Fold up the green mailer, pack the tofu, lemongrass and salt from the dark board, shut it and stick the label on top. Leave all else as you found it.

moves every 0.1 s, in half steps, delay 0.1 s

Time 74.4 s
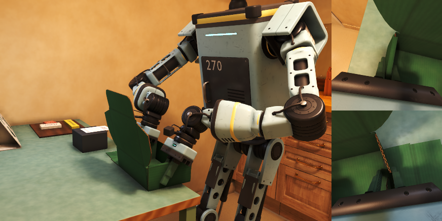C511 R474602519465591478448500585028e474543604 L499600465453583471448500585010e592543445

hold
hold
hold
hold
hold
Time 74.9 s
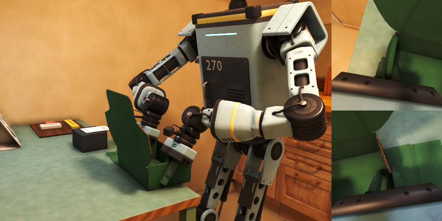C511 R474602519465591478448500585028e474543604 L499600465453583471448500585010e592543445

hold
L499536498499500507509
L499538498
L499540498496498506500
hold
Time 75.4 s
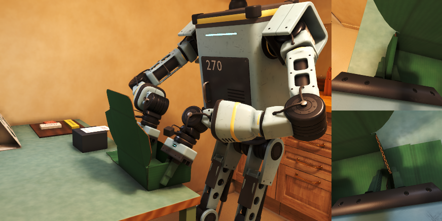C511 R474601519465591478448500585028e473543604 L499600465453583472448499585010e592543445

L499540498496500506509
hold
hold
hold
hold
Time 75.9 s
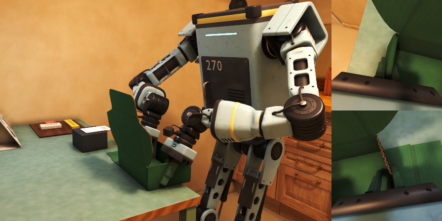C511 R474601519465591478448500585028e474543604 L499600466453584471448500585010e592543445

hold
hold
R501484502499500503503 L499536498
R506466508497502508506 L499530498
R512446512494502511500e488488512 L499522498e507506501
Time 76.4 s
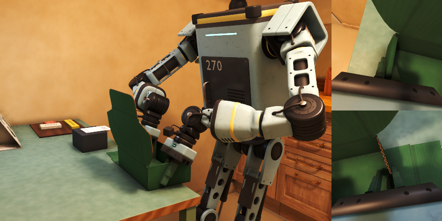C511 R475600519465591478448500585031e473543604 L499600466453584471448500585010e592543445

R517434519492502512500e486484514 L499512498497498508500
R516436532488504514500e488488529 L499502498
R511450547484506513491e492492549 L499496498
R506478567479506511500 L499492498
R502502584474504511491 L499492498
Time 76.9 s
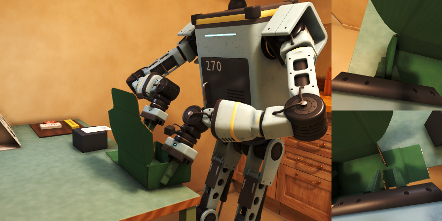C511 R479584527453583470450503587027e470540612 L499599465452582470448500585010e592543444

R507526590472504510500 L501498502
R512538586471504508492 L501500502
R516546584471504508500e539496614
R514548581472504510496e543490603
R512554577472504510500e546492591
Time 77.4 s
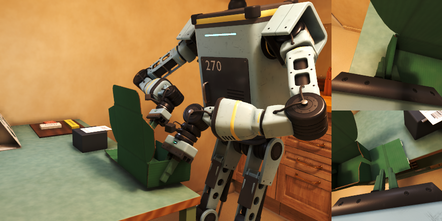C511 R481589550445568452453522585010e476540644 L499597465451581470447500585010e592543444

R511558569473504507495e544496569
R506556541481502506500e530506535
R500548511489502505500e519516503
R495546489497500503500
R493542477503500501500
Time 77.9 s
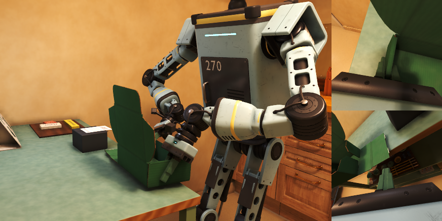C511 R482603564440553441454537581000e485541658 L499597465451581469447500585010e592542444

R490540472504500500500
R489536472
R480524474503500501500
R472512475
R472506479e486500482
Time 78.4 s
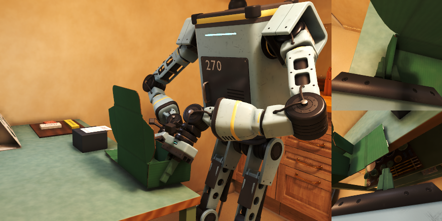C511 R479613556439553442453534581000e486547651 L499598465451582470447500585010e592542444

R478502488e486496486
R487502495
R496500500
hold
hold
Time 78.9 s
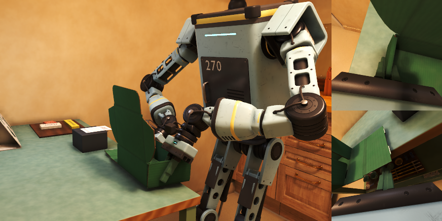C511 R474613553439554442453534581000e484547648 L499598465451582470447500585010e592543444

hold
hold
hold
R500500500 L500498500
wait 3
L500504500500500500490
L500508500
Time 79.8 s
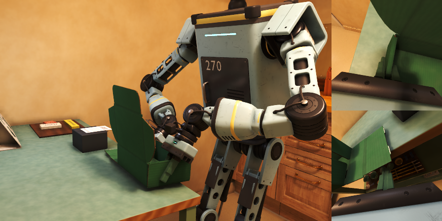C511 R474613553439554442453534581000e484547648 L499597465451582470447500585010e592542444

L501512502
L501512502
L500510500
L500510500501500502500
hold
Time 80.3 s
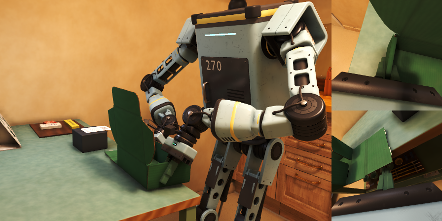C511 R474613553439554442453534581000e484547648 L499599465452582470448500585009e592543445

hold
R494486496499498498500 L500510500501500502500
R490472491498494494500
R489454494496492486500 L500510500501498502500
R494438496495490478500 L500510500500498500500
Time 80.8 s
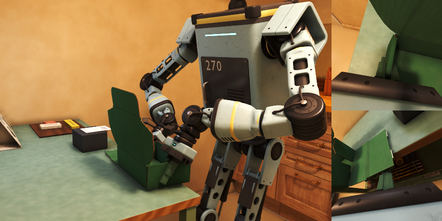C511 R473610552441555440452536580000e482545649 L499599465452583471448500585009e592543445

R498432494490490472500
R504434488487490469500e474440526 L501508502499502503500
R509436479485488469500
R511436469483486470500
R512440460483486470500
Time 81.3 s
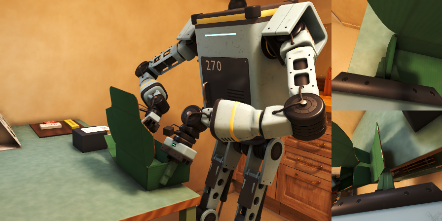C511 R474593550463561430456554571000e476530656 L499599465453584472446498584009e592543445

R511444454482488473500 L501508502
R509452444481488475500
R505460435482490477500
R501468430487492484500e474498452
R499476429491494489516e473500444
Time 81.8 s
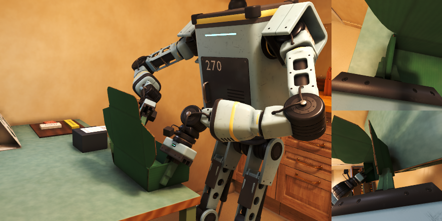C511 R477580537486556418465574557000e471525653 L499600464454584471444498583009e591543445

R495490435492496492500e480508446
R495506446497498497537
R496520458503500501500
R495528463508500503521
R497530467514500507500
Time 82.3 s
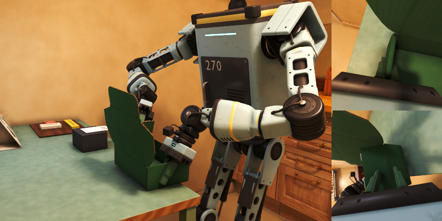C511 R476579522491553416467578553037e466527640 L498600465453584472446499584009e591543445

R496530469522500512504
R495528476529502518500
R494522481531502522500
R494520485533502521500e484482431
R495520487533502521500e488480429
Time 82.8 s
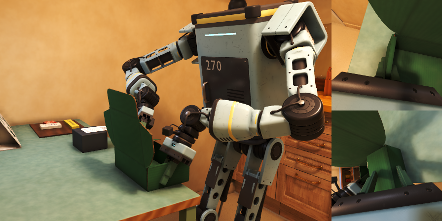C511 R475586515482567428458561567054e463526624 L499600465455584470446501584009e591543445

R494520490533502521500e492486430
R494522492530502520494e498490432
R492524492531502522500
R492526492531502522490
R490530498531502522500
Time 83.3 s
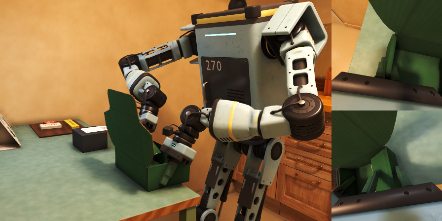C511 R473590513466580450450529581048e461522606 L499600465454584470446501584009e591543445

R492534497527500519490
R491536499521500515490
R495528498514498512500e512506467
R497518499507500506500
R497510499501500502486
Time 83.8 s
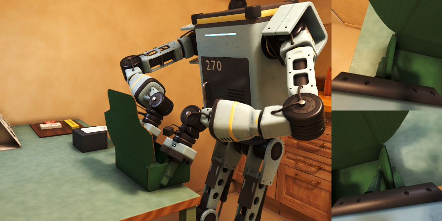C511 R471597513451582470448500585030e464523593 L499600465455584470446501584009e591543445

R497504503
R496504506502500499490
R492502508504500500490
R493502509504500500490
R494504507503502501492
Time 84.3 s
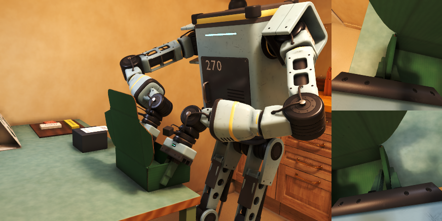C511 R470597514452582469447501585017e464522594 L499600464454584470447501585009e591543445

R495504504503502501493
R496504502503500501495
R498504501503500501495
hold
hold
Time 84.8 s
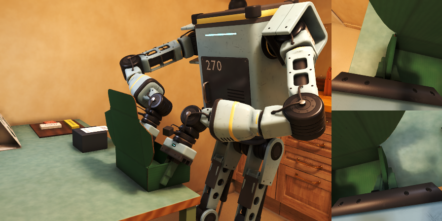C511 R469597515451582470447500585009e464522595 L499600465454584470447501585009e591543445

R497508499500500500509
R497512499
R498520501
R498526501499502498509
R498530501
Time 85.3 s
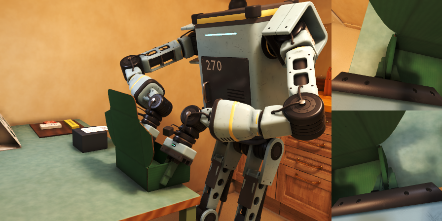C511 R469598515451582470447499585009e464523594 L499600465454584470447501585009e591543445

R500528500
R498532501e506512493
R498536501
R498536501
hold
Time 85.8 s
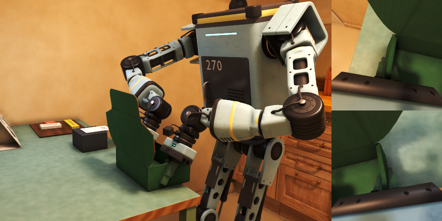C511 R469601515453583471448500585010e465523594 L499600465454584470447501585009e591543445

R496534500
hold
hold
R496528500497500508490
R496524500
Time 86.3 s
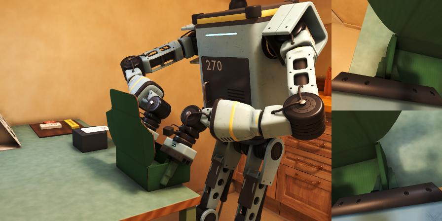C511 R470601515454584472448500585010e464523594 L499600465454584470447501584009e591543445

R496514500
R496506500
R495502498
R495498498
hold
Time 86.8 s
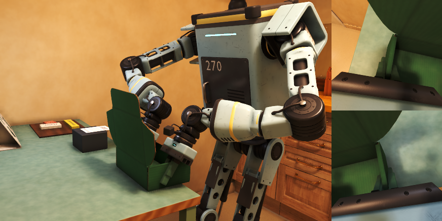C511 R470601516453583471448500585009e464524594 L499599465453583470447501585009e591543445

hold
R499500498497500503500
hold
hold
B502496500
B507490500
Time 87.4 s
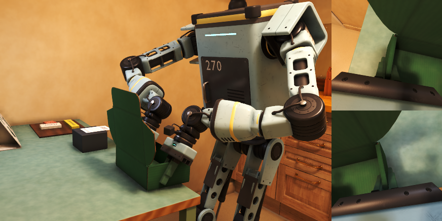C511 R469600516452583471448500585009e464523594 L499599465452583470447500585009e592543445

B511482500
B515476500
R494504500 B518471500
B519468500
B520467500
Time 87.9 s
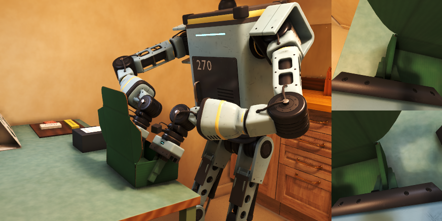C511 R459600521452583471448500585009e453523599 L488599470453583470447500585009e580543450

B519469500
B517472500
B515476500
B511482500
B507489500
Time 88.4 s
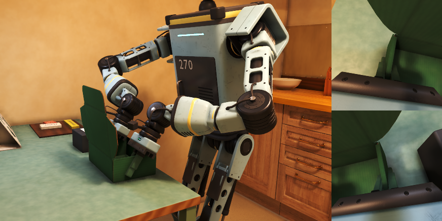C511 R441600529453583471448500585009e436523608 L470599478453583470447501585009e563543459

hold
hold
R501500497500500500510 L502500499501500502510 B500500500
R501498497 L502498499
R498494501499500503518 L497496499501502502513
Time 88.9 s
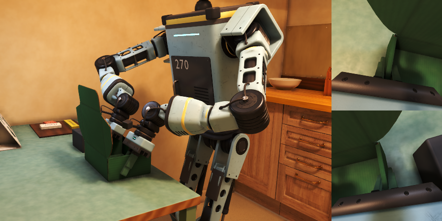C511 R438600531453583471448500585013e433523609 L467599480453583470446501584018e560543460

R501488502497500503500 L500492500
R504478500499500503506 L503482501499502503506
R509458505 L509462505500502500500
R512438512501500497506e485466511 L514440507
R510432524502500495500e482456518 L518430506503504497500
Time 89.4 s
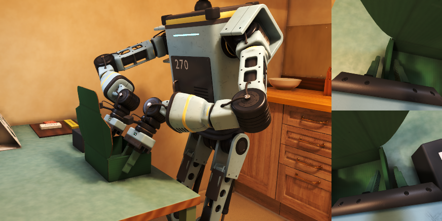C511 R439594531452582470447500585037e432521610 L468594480452582470448500585037e561541459

R503438533504500494510 L519434499504508498500
R483456557506500493500 L518450486503516503500
R465474582505500491511e480466588 L518466475506526508500
R457482594505500491500e486466603 L516474472506532510500
R454482597507500491511e494466606 L517474467505534513497
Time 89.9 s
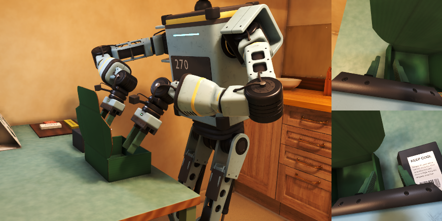C511 R436580544457586473447500585064e426510624 L473578478447582480459496591037e569532452

R455484595507500491500e503466607 L517474467505534513500
R455486595505500491511e511470604 L517476469505534513500
R452484593505500491500e519468603 L517476467505534513500
R453488595507500491504e527476597 L517478467507534512500
R445492588506500493500e532478587 L510474468505534513500
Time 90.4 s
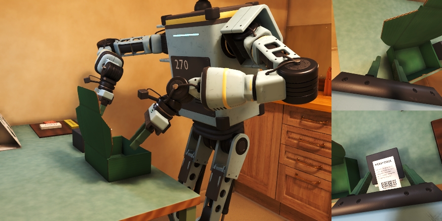C511 R423575570464591478447500585086e427501654 L478572470435576503491488599034e586518446

R438504580504500494500e530484572 L505482470505534511496
R429510575504500494500 L491486469505532513500
R425514570504500494500 L477490471505532513495
R422516567 L467490473505534513500
R422518569503500497500 L465494473505534513500
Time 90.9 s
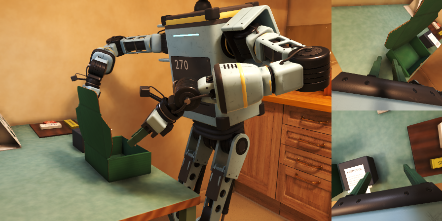C511 R406575592470594481447500585090e435497673 L477566461431567528523484596029e590512445

R425518570504500494500 L465494473505534513500
R423518571e506494508 L465492473505534513497
R421518570503502497500e503496503 L465494473505534513500
R421516570503500497500e498502496 L466494475505534513500
R423518571505500496500 L465492489505532513500
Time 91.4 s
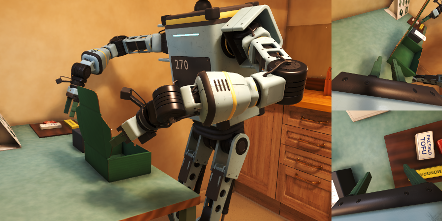C511 R384580611474595484447500585090e438497678 L467564453437556553555484582026e575521447

R423520571505500496500 L466494506505532511496
R422516569503500497500 L464490517503534512500
R424516568503500497500 L464492523504532514500
R439514556503500497500 L470494521504526509500
R454510541 L478494516503520507500
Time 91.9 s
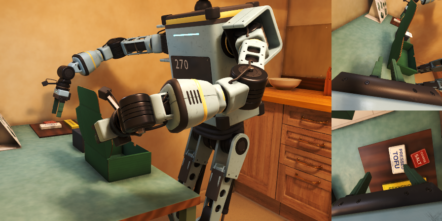C511 R363585631478597487447500585090e435500673 L458561455451546574579489560022e551525452

R475506523 L490496506502510504500
R492502508500500500500
hold
hold
hold
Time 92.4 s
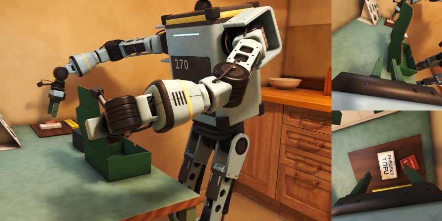C511 R356586636479597487447500585090e433503669 L455560456456543579585491552022e543524455

hold
hold
R498500501
hold
R500500500
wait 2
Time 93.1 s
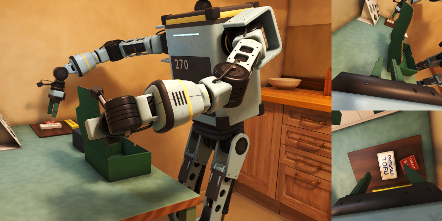C511 R356586636479597487447500585090e433503669 L455560456456544579585491552022e543524455

R499510498502502499497
R498522494502504499491
R498536494500504500500
R494544496500506500494e492518475
R493546499500506500500e493520473
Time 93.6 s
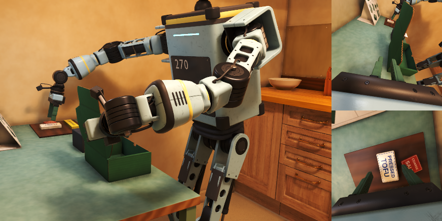C511 R355592636479597488450500586075e432505666 L455560456456544579585491552022e543524455

R495540498500506500495e495522476 L500500500
R497532499e499518483
R500524500500500500489
R501514502
R499504503500500500494
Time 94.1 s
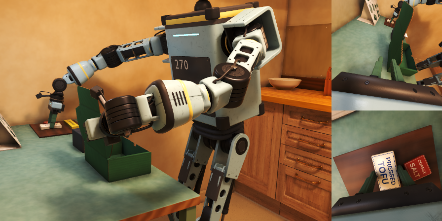C511 R355601635479597489452500588059e431510660 L455560456456544579585491552022e543524454

R498490501
R498474501
R500448500
R507430495501496502493
R531438474500488500504
